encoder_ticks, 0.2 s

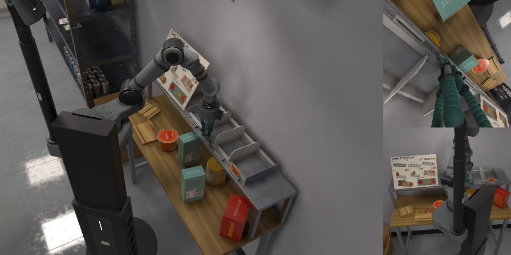R joints 32 46 33 112 -9 41 48, 268 -425 295, 1 0 -100, -67 74 -1, 18. Torso joints 939. Base. Camera -974 -605 1512, 72 15 -68, 24 -97 4
2416,2569,2421,3318,1941,2518,2593,18,939,0,0,2048

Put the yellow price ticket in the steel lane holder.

2423,2561,2384,3312,1926,2569,2582,18,939,0,0,2048
